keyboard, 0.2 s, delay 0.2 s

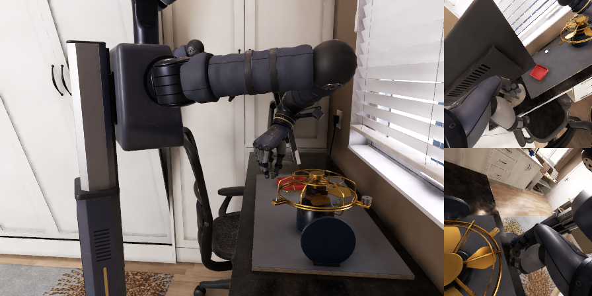R 137 278 859, 0 100 -1, -80 -1 -60, 10, tips 16 29 124, 15 64 125, 7 45 65, -10 42 58, -22 41 53. L -4 95 1290, -1 100 1, -100 -1 9, 56, tips 15 -11 124, 23 -83 125, 7 -82 125, -10 -40 66, -21 -39 60. Base. Camera 454, 0 23 97, 100 2 0

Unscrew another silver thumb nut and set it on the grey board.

R> d19 f1 w29 e14 x10 thumb 0 3 -1 index 1 -3 -1 ring 0 1 -1
